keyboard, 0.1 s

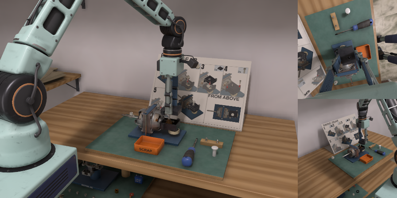R 82 379 984, 1 100 0, -37 0 -93, 51. Base. Camera 533, 0 34 94, 100 0 0

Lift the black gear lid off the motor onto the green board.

> f11 s19 x8
